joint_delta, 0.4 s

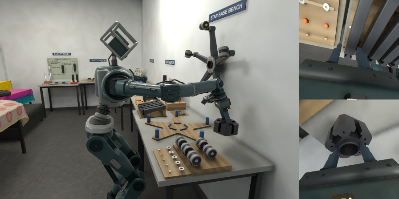R joints 90 46 -88 71 -103 76 -142, 631 -348 166, 33 -8 -94, 22 98 0, 57. L joints 87 103 -96 119 -94 82 -162, 290 471 100, 0 1 -100, 3 -100 -1, 42. Torso joints 343. Base. Camera 53 -1190 500, 17 96 -23, 99 -17 0

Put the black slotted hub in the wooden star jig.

R502551500785473546686490 L500500500500500499500500
